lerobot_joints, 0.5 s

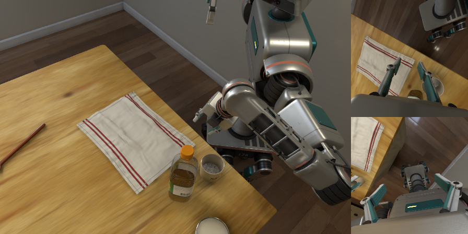R joints 151 4 -95 83 -74 120 -141, 341 39 358, 0 0 -100, 0 -100 0, 144. L joints 98 106 -64 135 -94 109 -120, 323 415 151, 22 -34 -91, -83 43 -36, 56. Torso joints 254. Camera 416 988 877, 1 -63 -78, -99 -9 6
{"right_j1.pos": 151.0, "right_j2.pos": 4.1, "right_j3.pos": -94.6, "right_j4.pos": 82.6, "right_j5.pos": -74.3, "right_j6.pos": 119.7, "right_j7.pos": -140.9, "right_grip.pos": 100, "left_j1.pos": 98.3, "left_j2.pos": 106.0, "left_j3.pos": -64.1, "left_j4.pos": 134.9, "left_j5.pos": -93.9, "left_j6.pos": 109.0, "left_j7.pos": -120.2, "left_grip.pos": 39, "t1.pos": 253.7}

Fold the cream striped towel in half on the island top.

{"right_j1.pos": 151.0, "right_j2.pos": 4.1, "right_j3.pos": -94.6, "right_j4.pos": 82.7, "right_j5.pos": -74.2, "right_j6.pos": 119.7, "right_j7.pos": -140.7, "right_grip.pos": 100, "left_j1.pos": 93.2, "left_j2.pos": 83.3, "left_j3.pos": -67.9, "left_j4.pos": 128.1, "left_j5.pos": -108.0, "left_j6.pos": 112.9, "left_j7.pos": -117.3, "left_grip.pos": 39, "t1.pos": 254.0}
